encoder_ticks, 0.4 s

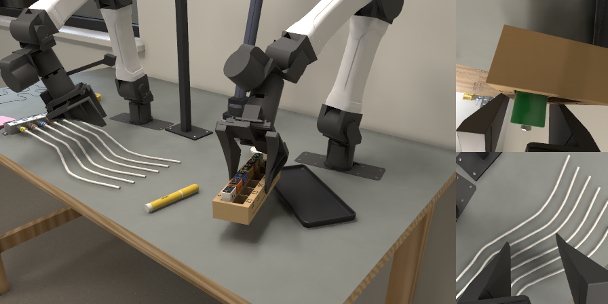R joints -1 10 109 77 72 41, 277 -225 90, -25 31 -92, 71 70 5, 75. L joints 25 -17 141 15 114 23, 359 221 64, 71 12 -69, -14 99 2, 62. Camera 972 535 429, -79 -46 -40, -51 86 0
2032,2159,3288,2922,2868,2513,75,2328,1858,3650,2221,3343,2311,62

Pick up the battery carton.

2202,2153,3250,2888,2989,2432,75,2344,1794,3700,2184,3187,2139,52
